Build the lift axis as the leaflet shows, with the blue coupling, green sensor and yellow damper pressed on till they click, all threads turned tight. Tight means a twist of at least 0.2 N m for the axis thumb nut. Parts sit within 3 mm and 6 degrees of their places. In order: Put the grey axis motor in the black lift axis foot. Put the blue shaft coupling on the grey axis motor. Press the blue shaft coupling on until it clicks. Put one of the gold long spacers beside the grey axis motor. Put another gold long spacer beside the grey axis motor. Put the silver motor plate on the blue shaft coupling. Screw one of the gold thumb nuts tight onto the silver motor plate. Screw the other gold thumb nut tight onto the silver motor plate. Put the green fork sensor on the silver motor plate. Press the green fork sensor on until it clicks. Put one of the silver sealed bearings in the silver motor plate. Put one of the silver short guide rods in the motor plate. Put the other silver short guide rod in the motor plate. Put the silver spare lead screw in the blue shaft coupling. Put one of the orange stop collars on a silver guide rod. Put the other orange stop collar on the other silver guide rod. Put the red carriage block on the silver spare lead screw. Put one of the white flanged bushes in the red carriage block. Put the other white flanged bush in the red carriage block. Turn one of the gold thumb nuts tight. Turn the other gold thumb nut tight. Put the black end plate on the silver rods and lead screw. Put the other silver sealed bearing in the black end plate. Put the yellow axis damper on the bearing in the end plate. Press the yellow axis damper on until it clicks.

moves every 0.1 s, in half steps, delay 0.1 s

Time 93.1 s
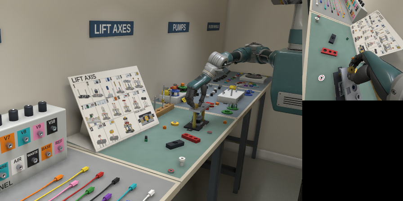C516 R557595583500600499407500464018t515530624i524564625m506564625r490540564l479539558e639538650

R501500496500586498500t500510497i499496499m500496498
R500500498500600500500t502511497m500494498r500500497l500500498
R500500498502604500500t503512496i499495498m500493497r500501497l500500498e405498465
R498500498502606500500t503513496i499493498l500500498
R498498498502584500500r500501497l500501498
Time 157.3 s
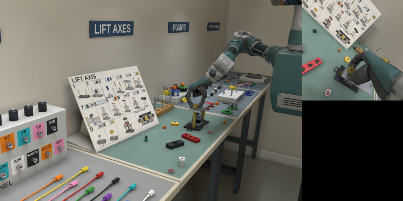C516 R557595583501600501407501536022t515529624i524566625m506567625r490540561l479540555e620527642

R501502496498402502500t501514496i499491498r500500497l500500498e579500523
R501504496498410502500t501511497r500500497e557484512
R499504496498434502500r500500497l501501498
Rt501511497r500500497l501501498
R501506494500516500500l501501498e499518504
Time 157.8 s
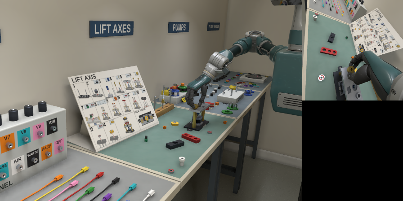C516 R557595584500600501406501465018t515531624i524564625m506564624r490540560l479540555e637525647

R503506495500558498500r500501497l500500498
R501506494500588498500
R501506496502602500500t503512497i498493498l500501498
R501504496502606500500
R500504498502608500500t504512497r499501499l500501499
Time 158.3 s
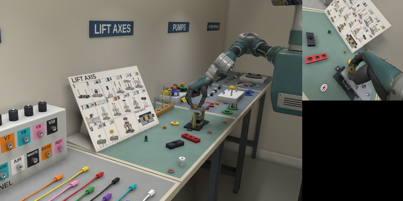C516 R558595583501600500403501525018t513532624i524564625m506565624r490541557l479541552e628528646

R500504498502586500500
R500504498502546500500
hold
hold
hold
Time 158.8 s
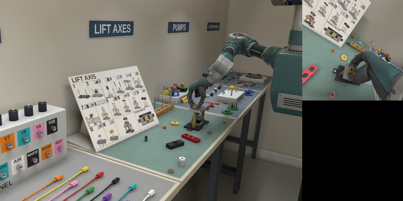C516 R557595583500600500425500566018t515531624i524564625m506564624r490542556l478542551e613528639

R500500498500500500500
hold
hold
hold
R500500498500500500500
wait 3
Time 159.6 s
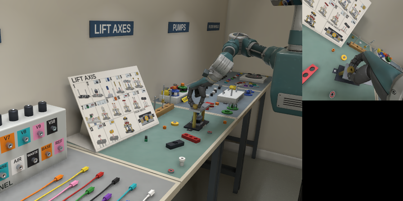C516 R557595583500600499425501566018t515531624i524564625m506564624r490542556l478542551e613528639

R500502498t501509498i499495499m500498500
R500504498502500500500t500503500i500498500m500499500
R500504498502498498500t500499500i500501500m500501500
R500502498500492498500t500499500i500501500m500502500
R501498496500460500500t500498500i500502500m500502500
R501492496500424502500t500501500i500499500m500499501r500498510l501497508
R502492498500402502500t500501500m500497501
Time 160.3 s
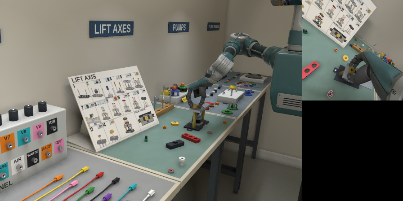C516 R557595583501600500414501551023t515528624i524566626m506566625r490542557l478541552e616528640

R502496498498398502500t500503499i499498499m500501500
R501502496498400502500t501508498i499495499m500499499r500501501l500500501e581498523
R501506494498404502500t501512497i499492498m500496498r500500497l500500498e554468507
R499504496500436502500t501513497i499491498m500494498l501500497e527462500
R499502496500478502500r500500497l501501497
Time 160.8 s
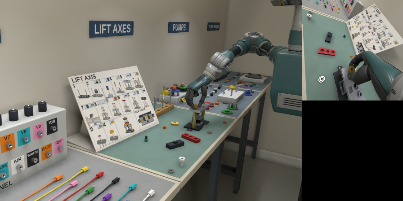C516 R558595583501600501405501469019t515531624i524565625m506565625r490540564l479539558e636526647

R501504496500526500500t502513496r500500497l501501497e494518501
R503504497500566498500t502514496
R501504496500592500500r500500497l500500498
R501504496500602500500
R501504496500606500500r500501497l500501498
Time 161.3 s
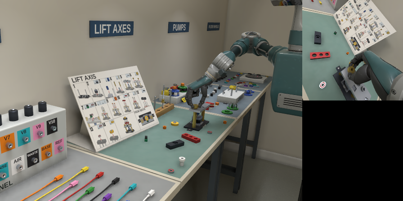C516 R558595583501600500401501510018t514532624i524564625m506565625r490540560l479540554e631526646

R500504498502606500500
R500504498504578501500
R500502498502538500500t504513496r500501498l500501499
R500502498500512500500
hold
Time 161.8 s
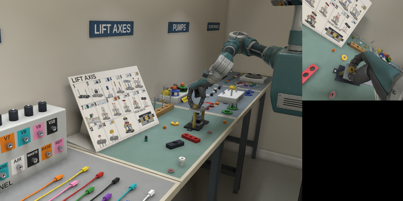C516 R557595583500600500425501566018t514531624i524564625m506565625r490541557l478541552e613527638

R500500498500500500500r500502499l500501499
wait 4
R500500498500500500500
hold
hold
hold
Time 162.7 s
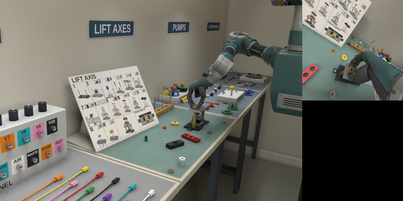C516 R557595583501600499425501566018t515531624i524564625m506565624r490543556l478542551e613527639

R500502498t502508498i499496499m500497499
R500502498502500500500t500501500i500499500m500499500
Rt500499500i500501500m500501500
R500500498502492498500t500499500i500502500m500502500
R500496498500460498500t500499500i500503500m500503500
R501492496498424500500t501502500i499498500m500500501r500497510l501497509
R502492498498402502500t501508499i499494499m500497500r500497509l501497508
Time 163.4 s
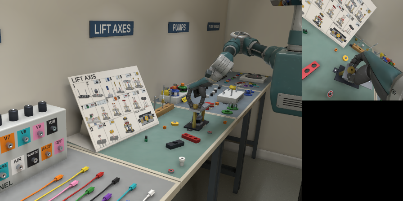C516 R557595583502600500414501551024t515528624i524567626m506567625r490543556l478542551e615527640

R502496498499398504500t501514496i499492498m500494498r500499504l501499504e597504535
R499500496499402504500t501514496i499491498m500493498r500500497l500500498
R499506496498410502500i499490497r500500497l501500497e555488512
R499506496498434502500r500500497l501501498
R499504496t501513496i499492498r500500497l501501498
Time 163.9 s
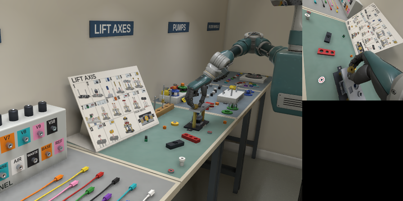C516 R557595583501600501404501471018t515531624i524564625m506564625r491540561l479539555e635527647

R501504496500516500500l500500498e501516504
R501506496500558498500t501514496r499501497l500500498e478532499
R501506496500588498500
R501506496502602500500
R501506496502608500500t503514496r500501499l500501499
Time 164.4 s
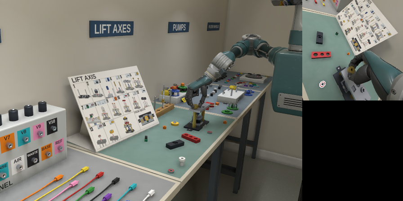C516 R557595583501600500400501506018t514531624i524563625m507564625r490541557l479540552e632529647

R499504496502608500500e395498455
R500504498502586500500
R501504496502546500500
hold
hold
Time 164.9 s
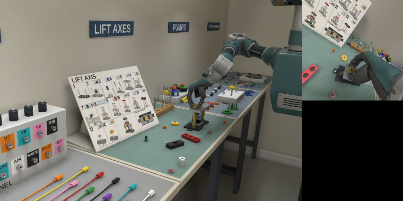C516 R557595583501600500425500566018t513531624i524563625m507564625r490542556l478541552e613529639

R500500498500500500500
hold
hold
Rt504514496r500501499l500501499
R500500498500500500500
hold
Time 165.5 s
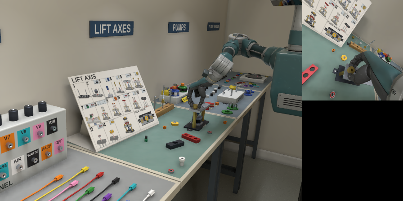C516 R557595583501600500425501566018t514531624i524563625m507564625r490542556l478542551e613529639

hold
R501500496
hold
R501502496t502507498i499497499m500498499
R501504496t500499500i500501500m500500499
Rm500501500
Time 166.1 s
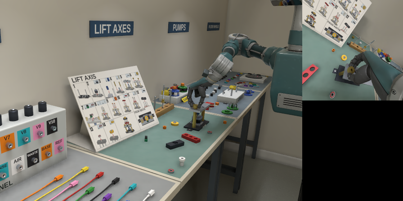C516 R557595583501600500425501566019t515530624i524564626m507565625r490543555l478542551e613529639

R500502498502498500500t500498500i500501500m500502500
R500498498500474500500t500498500i500502500m500502500
R502494498500436500500t500499500i499500500m500500501r500499502l500499502
R504492501500410500500i500494500m500496501r500497511l501497509
R504494501500398502500
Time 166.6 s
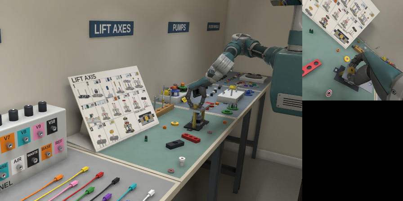C516 R557595583501600500409501542023t515528624i524566626m507567625r490542557l478542552e618529642

R500498498498398502500i500499499m500494499e588502527
R501506494498402502500t501503500i499495499m500498499e566484516
R501506494498422502500t501509498i498493498m500496498r500501498l500500499e536464502
Rt501513496i498490497m499494497r500500497l500500497
R503502495500504500500t501514496r500500497l501500497
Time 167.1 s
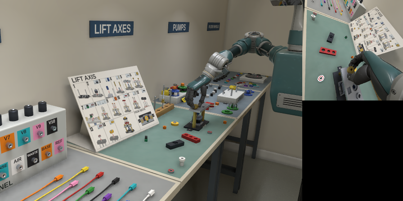C516 R557596584500600501406501466019t515529624i524564626m506563625r490540565l479539559e636526648

R503504495500550498500r500500497e485524503
R503502497500582498500r500500497l501501498
R503502497500600500500t504512497r500500497l500500498
R501502496502606500500i499491498r500500497l500500498
R501502496502608500500r500500497l500500498
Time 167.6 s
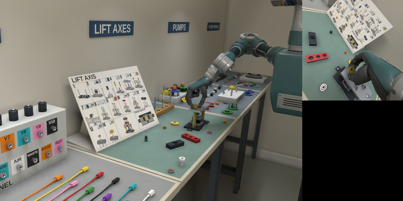C516 R557596583501600500402501521018t513530624i524563625m506563625r490540561l479540555e629528646

R501502496502592500500
R501502496502554500500r500501498l500501498
hold
hold
R500500498500500500500r499501499l500501499
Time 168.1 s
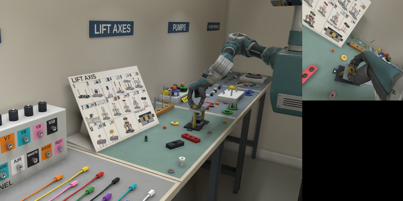C516 R557596583500600500425500566017t514530624i524563626m506562624r491541558l479541552e613529639

hold
hold
Rr500501499
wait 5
Rt502507498i499495498m500497499
R501500496500498498500t500501500i500499500m500499500
Rt500499500i500501500m500501500
R501498496500492500500t500499500i500502500m500502500
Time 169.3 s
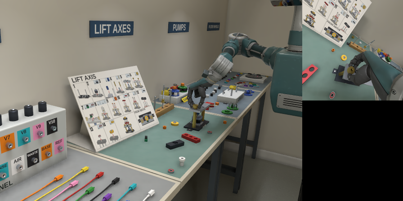C516 R557596583501600500425501566019t514528624i525563626m506563625r490542556l478542551e613529639

R503496497500460500500t500498500i500502500m500502500
R503492497500424500500t502502500i499497499m501500500r500498510l501498508
R502492498500402502500t502507499i499494499m501497500r500498508l501498507
R502496498498398502500t502511498i498492498m500495499r500500503l500499503
R502502498498400502500t501511497r500500497l500500498e583500524
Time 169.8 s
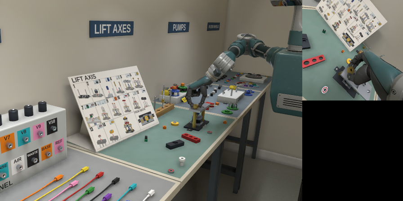C516 R557595583501600501402501518019t515529624i524564626m506564625r490540564l479539558e625529645

R501508496498406502500t500511497i498491497m500494498r500500497e555472510
R501508496500436502500t500512496i499490497r500500497l501501498e527460500
R500506498500478502500m500494498l501501498
R503506497500526498500r500501497l501501498e495518503
R503506497499566496500t501513497i498492498m500495498l500500498
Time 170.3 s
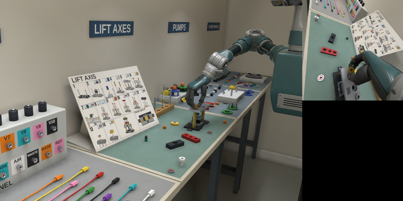C516 R557595583499600501406500466018t515530624i524562625m506563625r490541559l479541554e637524647

R503508497500592498500r500501498l500500498
R501506496502604500500
R500506498502606498500
R500506498500606498500r499501499l500501499
R502506498502578498500
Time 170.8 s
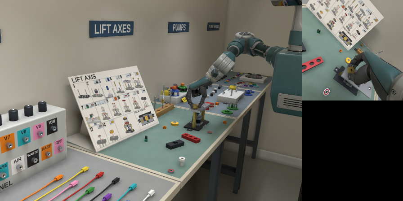C516 R557595583501600500411501545018t513530624i524562625m506563625r490542557l479541552e622527643

R503506497502538500500
hold
Rt504514496i499493498r500501499
R500500498500500500500
hold
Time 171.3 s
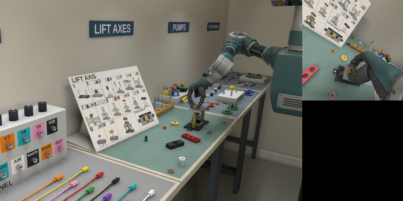C516 R557595583500600500425500566018t513530624i524562626m506563625r490543556l478542551e613527638

hold
hold
hold
R500500498500500500500
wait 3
R501504496t502508498i499496499m500497499
R503506497502500498500t500501500i500499500m500499500
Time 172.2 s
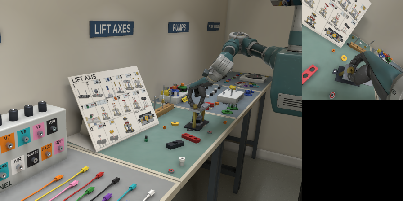C516 R557595583500600499424500565018t514530624i524562626m506563625r490543556l478542551e613527639

Rt500499500i500501500m500501500
R503502497500492498500t500498500i500502500m500502500
R503498497498460498500t500498500i500502500m500502500
R502492498498424500500t502502500i499497499m500499500r500497510l501497509
R502492498500404502500t502507499i499494499m500497500r500497509l501498508
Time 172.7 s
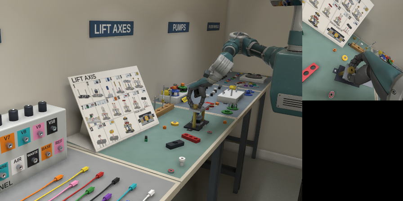C516 R557595583502600500418501557022t514527624i524565626m506566625r490543556l478542551e616527640

R500496498500398502500t502512497i499492498m500495498r500499505l501499504e596504537
R499500496500402502500t501514496i498490497m500494497r500501497l501500497
R501506496498410502500i498490497m500494498r500500497l501500497e555490512
R501506496498436502500r500500497l500500498
Rr500501497l500500498
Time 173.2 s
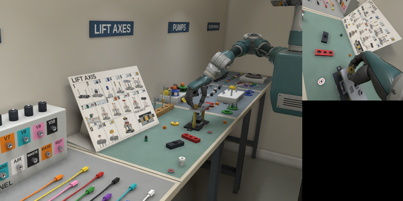C516 R557595583501600501403501477018t515530624i524563626m506564624r490541561l479539555e635527647

R501506496500516500500r500501497e498516502
R501506496500558498500r500501497l500501498e478528499
R501506496500588498500
R501506496500602500500
R501506496502606500500r500501499l500501499
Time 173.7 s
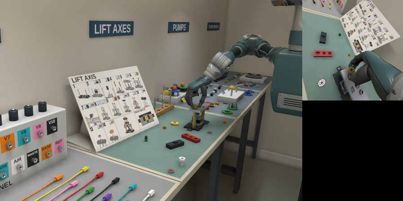C516 R557595583501600500400501497018t514530624i524563625m507564625r490541557l478540553e632530647

R501506496502608498500e395496455
R501504496502586498500
R501504496502546500500
R503504497502516500500
Rt505514496i499493498r499501499l500501499
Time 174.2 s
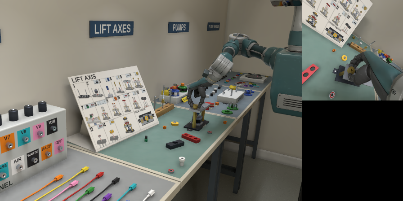C516 R557595583501600500424501565018t512530624i524562625m507564625r490542556l478541552e613529639

hold
R500500498500500500500
hold
hold
hold
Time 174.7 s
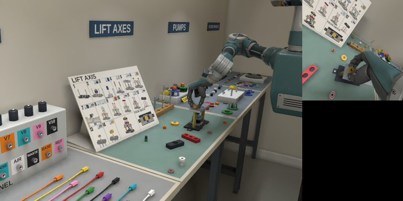C516 R557595583501600500425501566018t514530624i525563626m507564625r489543556l478542551e613529639

R500500498500500500500
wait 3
R501502496t502510498i499494499m500497499
R501504496t500503500i500498500m500499500
Rt500499500i500501500m500501500
R501502496500492500500t500499500m500501500
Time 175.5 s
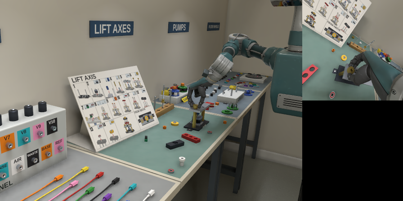C516 R557595583500600500425501566019t514529624i525563626m507564625r489543556l478542551e613529639

R501498496500460500500t500498500i500502500m500502500
R502492498500424500500t501502500i499497499m500499500r501497510l501497509
R504492501500402500500t501507499i499495499m500497499r501497509l501497507
R502496498500396502500t501511498i498493499m500495499r500499504l501499503e600504538
R501502496500400502500t501511497i498491497m499495498r500500497l501501498
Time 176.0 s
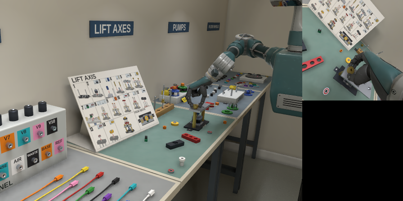C516 R557595583502600500404502527021t515529624i525564626m507565625r490540563l478539557e626530645

R501506496498406502500t500511497i498490497m499494498r500500497e555474510
R498506498498436502500t500512497i498489497r500500497l501501498e529464500
R500504498498478502500t501512496r500500497l500500498
R503506497500526500500t500513496i499491497l500500498e497520503
R503506497500566498500r500501498l500500498
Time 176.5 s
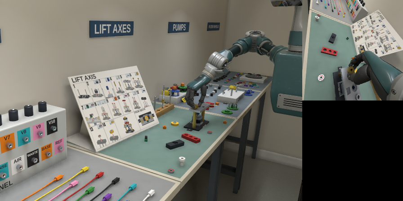C516 R557595583500600501407500464018t515530624i524563626m506563624r490541559l479541554e637525647

R501506496500592498500r500501498l500501498
R500506498502604498500
R500504498502608498500
R500504498502606500500t503513497r499501499
R500504498502578500500
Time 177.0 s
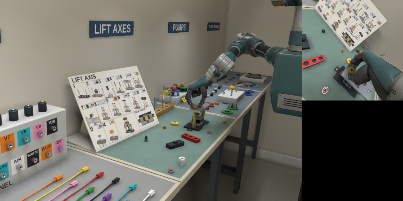C516 R557595583501600500407501537018t513530624i525563625m506564625r490541557l478541551e622528643

R502504498502538500500
R502504498
hold
R500500498500500500500
hold
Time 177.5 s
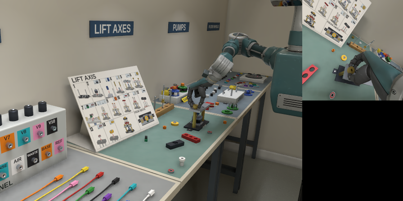C516 R557595583500600500425500566018t514530624i525562625m506563624r490542556l478541551e613528638

hold
hold
hold
R500500498500500500500
hold
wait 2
